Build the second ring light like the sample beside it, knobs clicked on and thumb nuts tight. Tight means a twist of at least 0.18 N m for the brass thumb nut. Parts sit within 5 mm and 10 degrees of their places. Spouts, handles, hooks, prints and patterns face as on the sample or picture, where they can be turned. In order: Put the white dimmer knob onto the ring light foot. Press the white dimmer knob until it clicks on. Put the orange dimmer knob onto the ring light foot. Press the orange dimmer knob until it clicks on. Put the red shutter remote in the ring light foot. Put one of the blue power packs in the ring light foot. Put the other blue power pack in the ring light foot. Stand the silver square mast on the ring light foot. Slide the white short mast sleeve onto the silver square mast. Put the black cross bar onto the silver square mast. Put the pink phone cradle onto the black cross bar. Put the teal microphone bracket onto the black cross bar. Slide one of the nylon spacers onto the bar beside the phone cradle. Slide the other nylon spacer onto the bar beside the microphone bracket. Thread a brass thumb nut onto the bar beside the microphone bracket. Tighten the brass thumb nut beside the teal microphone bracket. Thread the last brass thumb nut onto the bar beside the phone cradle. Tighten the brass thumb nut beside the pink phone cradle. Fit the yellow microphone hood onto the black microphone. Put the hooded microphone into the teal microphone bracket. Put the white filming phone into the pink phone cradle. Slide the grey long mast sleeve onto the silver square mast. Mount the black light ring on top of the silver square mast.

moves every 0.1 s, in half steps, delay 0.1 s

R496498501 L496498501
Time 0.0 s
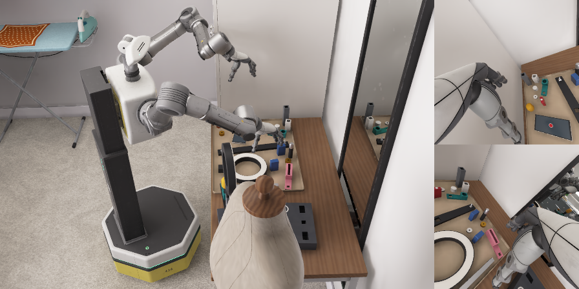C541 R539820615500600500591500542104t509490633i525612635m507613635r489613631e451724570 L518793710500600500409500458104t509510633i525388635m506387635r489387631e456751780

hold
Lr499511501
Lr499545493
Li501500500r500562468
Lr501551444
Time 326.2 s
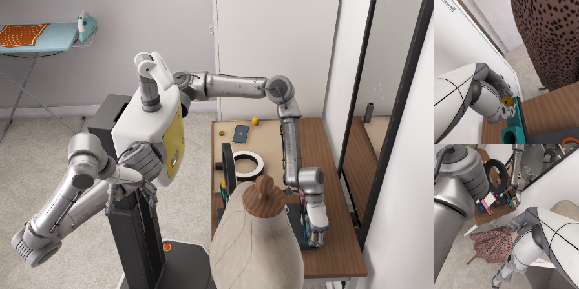C541 R428737460492597479588517545104t509490633i525612635m507613635r489613631e365749440 L574841507499600499480500598021t515468634i526433635m507429636r489454560e548737599

Lt500492498i499503499m500507498
Lt499492498
Lt499491498
Lt500494499i500502500m500505499
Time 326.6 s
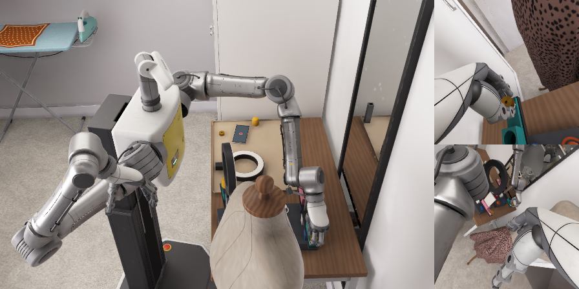C541 R429737460492597479588517545104t509490633i525612635m507613635r489613631e365749440 L575841507499600499479500598022t515469634i525432635m507429636r489453560e548737599

L497498503499498502500t500498500i500501500m500501500
L497500503499490502500t500500499i500499500m500499500
L497500503499470502500t500500499
L499500504502446501500t500500499i500498500m500499500
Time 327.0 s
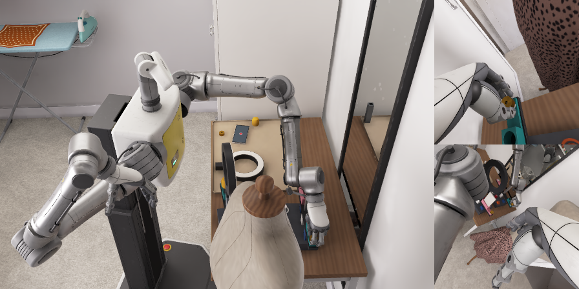C541 R429737460492597479588517545104t509490633i525612635m507613635r489613631e365749440 L574841507498600500474500597024t515470634i525432635m507427636r489453560e550744604

L501498503502416501500t500501500m500499499e505594534
L500498500501396498500t499504500i500496500m500496499e496574494
L499498497501386498500i500495500m500495499r500502504
L499496497503384499500i500495500r500503507e480536429
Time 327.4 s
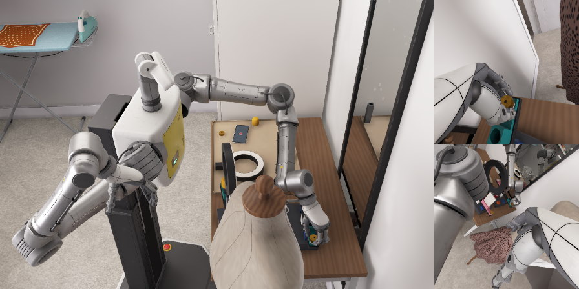C541 R429737461492597479588517545104t509490633i525612635m507613635r489613631e365750439 L575841507497600499422499563031t515473634i525428635m507423636r489453560e549759606

L498498499504386501500m500501500r500503507
L497498501504392499500t500497500i500503500m500503500r500501507e467522401
L497500503504410499500t501496500m500505500
L497498501503436499500i500505500m500505500
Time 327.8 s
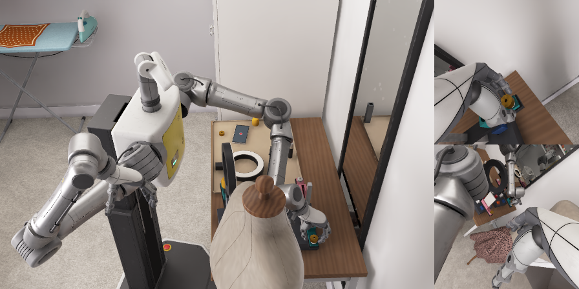C541 R429737460492597479588517545104t509490633i525612635m507613635r489613631e365749439 L575841506497600498401497488031t515473634i525427635m507424635r489457570e544765589

L497500503503468499500t500497500i500505500m500505500
L497500503503500499500t500497500i500505500m500505500
L497498503501530498500t500502500i500505500m500500499
L497498503500554500500t500498499i500501499m500501499e519484543
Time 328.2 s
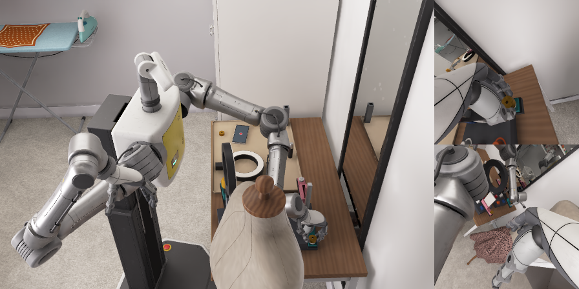C541 R429737460492597479588517545104t509490633i525612635m507613635r489613631e365749439 L575841506498600499404498473024t515471634i526432636m507429636r489456571e543765588

L497498503498584499500t501492498i500502499m500503499r500500499
L497498503498604499500t501487497i499503499m500506499r500500497e529472580
L498498506496614499500t501488497i499504499m500506498
L498498506496616501500t501489498i499505499r500500497e520468571
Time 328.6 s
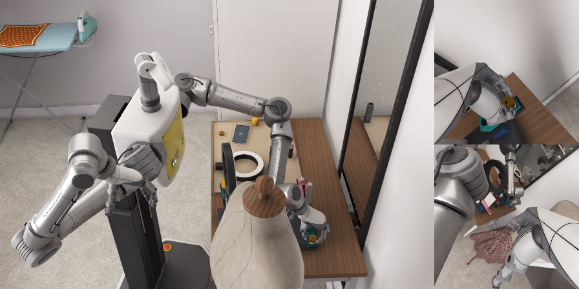C541 R429737460492597479588517545104t509490633i525612635m507613635r489613631e365749439 L575841506498600500406498534022t515469633i525432635m507429635r489456569e549760603

L496500505496616501500t501490498m500507498r500500497
L496498505496608501500t500490498r500500497e507434509
L497498503496586501500t500490498r500500497
L501494503496562501500t500490497i499505498r500499497
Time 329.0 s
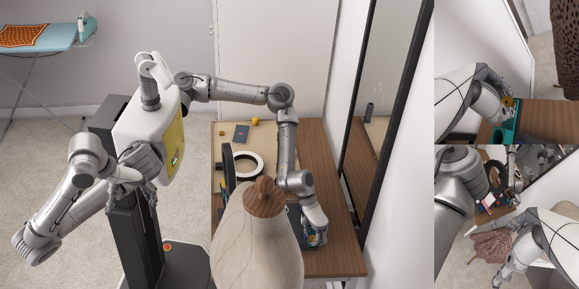C541 R429737460492597479588517545104t509490633i525612635m507613635r489613631e365750439 L574842507498600500458499591022t515469634i526432636m507429636r489456565e550748607

L501492503497538501500t500490497r500499497
L503492503498514499500t500490497r500499497
Lt500491498r500499498
L498498506t500493499i500502500m500505498r500499499
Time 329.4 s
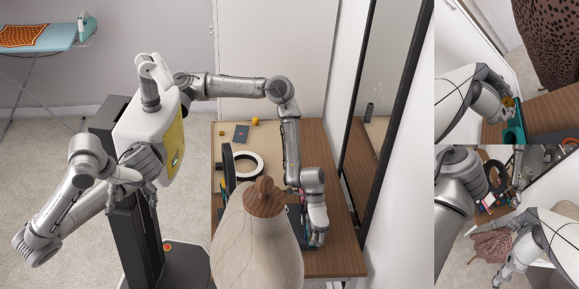C541 R428737460492597479588517545104t509490633i525612635m507613635r489613631e366750439 L575841507498600499480500598022t515469634i525433635m507429636r489455561e548738599

Lt500493499r500498499
Lt500493498
Lt500493499i499503499
Lt500496499i500502499m500504499
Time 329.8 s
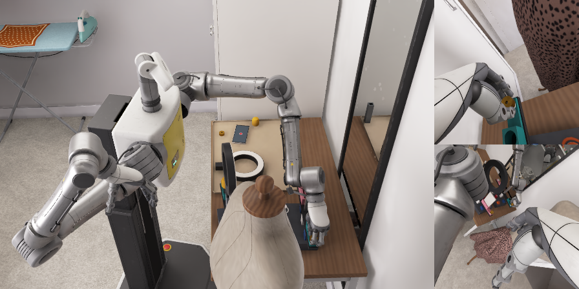C541 R429737460492597479588517545104t509490633i525612635m507613635r489613631e366750439 L575841507498600499479500598022t515469634i526432636m507429636r489453560e548738599

L497500503501498498500t500499500i500501500m500501500
L494502504503490499500t500500499i500499500m500499500r500501500
L494502504502470501500t500501500i500499500
L497500503502446501500i500498500m500499500
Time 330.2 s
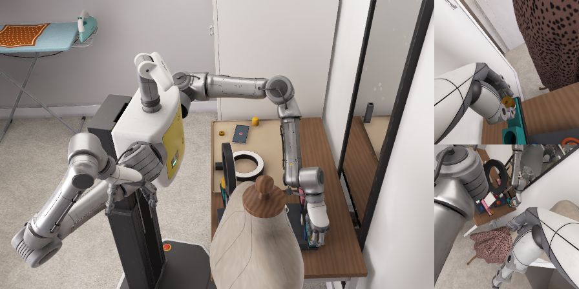C541 R429737460492597479588517545104t509490633i525612635m507613635r489613631e366750439 L574841507498600501474499597024t515470634i526432636m507428636r489453560e550744604

L501498503501416498500t500501500m500499500e505586529
L500498500501396498500t499503500i500496500m500497499
L499498497501386498500t499504500i500493500m500496499r500501504e487554459
L498500499501386498500r500503507
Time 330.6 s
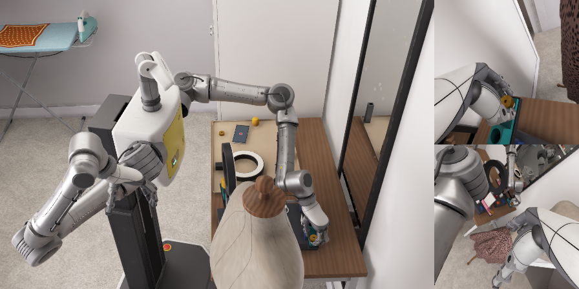C541 R429737460492597479588517545104t509490633i525612635m507613635r489613631e365750440 L575841507498600500422498563031t515473634i526428636m507424636r489454560e549759605

L498498499503384497500t500501500i500497500r500503507e472532412
L498498499503392499500t500497500i500504500m500502500r500501507
L497498501504410499500t501495500i500506500m500505500e465520413
L497500503504436499500i500506500
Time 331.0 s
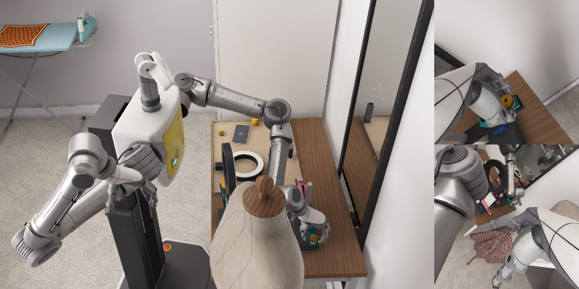C541 R429737460492597479588517545104t509490633i525612635m507613635r489613631e365749439 L575841507498600499401498488032t515473634i526426636m507423635r489457570e544765589

Lt501496500i500506500m500505500
L496498501501500498500i500506500m500505500
L497498503500528500500t500501500i500502499m500505500
L499498504500554500500t500497499i499503499m500501499e519482541
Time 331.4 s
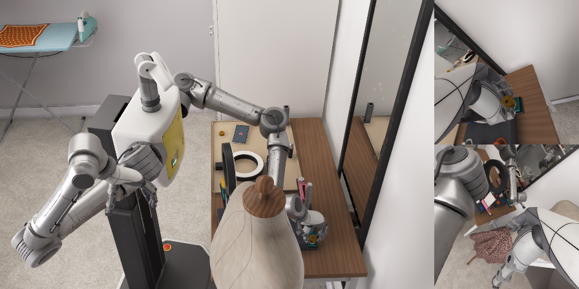C541 R429737460492597479588517545104t509490633i525612635m507613635r489613631e365749439 L575841506499600500404499472024t515471634i526432636m507429636r489456571e543766587

L499498504498584499500t501491498i499504499m499501499r500500498
L497498503497604501500t501486497i499505499m499503499r500500497e531472581
L496498505497614501500t501487497i499506498m500505498r500500497
L496498505497616501500t501488497i499508498m500506498r500500497e520468569
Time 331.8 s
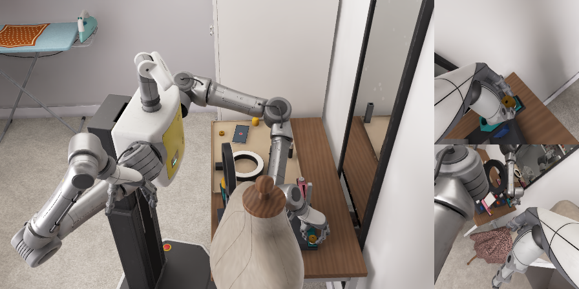C541 R429737460492597479588517545104t509490633i525612635m507613635r489613631e365749439 L575841507499600501406498534022t515469634i526432636m506429635r489456569e549760602

L496498505497616501500t501488497r500500497
L499496504497608503500t501488497r500500497e506436513
Re503500499 L499496504495584502500t501488497r500499497e497422478
L499494502496562501500t501488497r500499497
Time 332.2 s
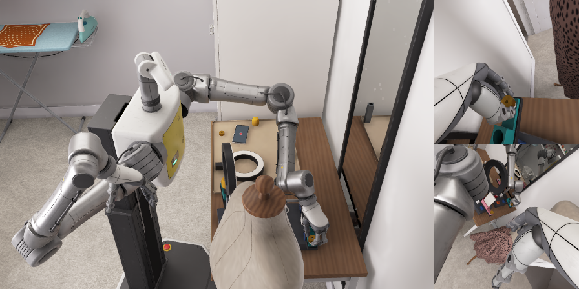C541 R429737460492597479588517545104t509490633i525612635m507613635r489613631e366750439 L574842507498600502458498591022t515469634i526433636m507429635r489456565e550748606

L501494503498538499500t501488497r500499497
L501496503498516499500t500488497
Lt500488497r500499498
Lt500488497
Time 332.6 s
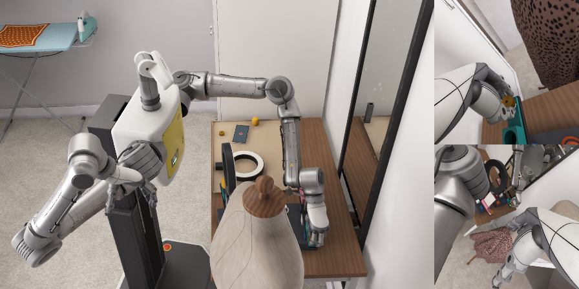C541 R428737460492597479588517545104t509490633i525612635m507613635r489613631e366750439 L575841507499600500480500598022t515469634i526433636m507430635r489455561e548738599

Lt500488497r500498499
L497498503t500488497
Lt500488497
Lt500492498i499505499m500503499
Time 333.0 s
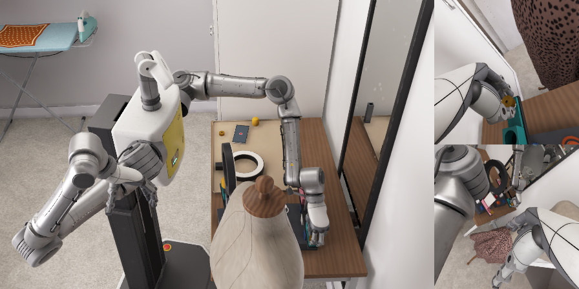C541 R429737460492597479588517545104t509490633i525612635m507613635r489613631e366750439 L575841507499600500480499598022t515469634i526433636m507430635r489453560e548738599

L497496503500496500500t500498500i500501500m500501500
L494498504499488502500t500501500i500499500m500499500r500501500
L494500504501470503500
L497500503502446501500i500499500m500499500
